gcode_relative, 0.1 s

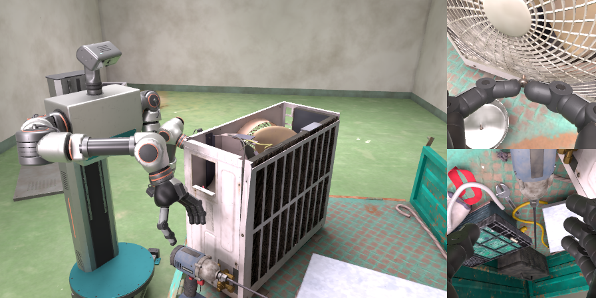R 802 -278 1005, 40 8 -91, -3 100 7, 82, tips 0 -51 145, 23 49 147, 0 49 147, -23 49 147. L 547 190 959, 83 32 -46, 30 -95 -11, 3, tips 0 12 129, 23 -82 143, 0 -9 131, -23 -82 143. Base. Camera 1362 -867 1583, -55 74 -39, 80 60 1

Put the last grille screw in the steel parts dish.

T1 G91 G1 X0.0 Y0.0 Z0.0 A0.0 B0.0 C0.0 S82.4
T2 G91 G1 X-2.6 Y12.1 Z-19.1 A-0.7 B2.6 C2.1 S0.0
